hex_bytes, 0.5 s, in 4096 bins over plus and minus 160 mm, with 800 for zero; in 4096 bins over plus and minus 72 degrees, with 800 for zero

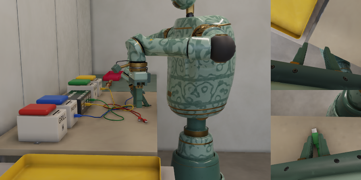R 62 427 1843, 49 87 9, 19 0 -98, 15. L 7 259 1133, -1 100 0, -20 0 98, 42. Base. Camera 443, 0 18 98, 100 0 0

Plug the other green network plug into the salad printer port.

83172D63386C7FE73FFFF8008008008008008009E8800800800
